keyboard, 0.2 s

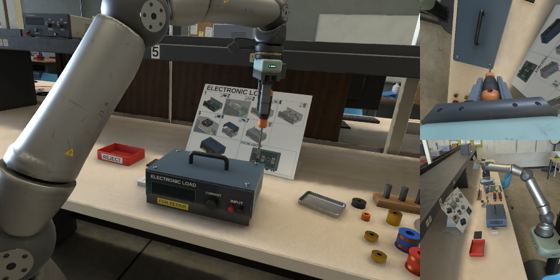R 143 129 708, 0 100 0, -2 0 100, 31. Base. Camera 388, 2 30 95, 100 -6 0

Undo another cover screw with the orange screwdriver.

> r2 x10
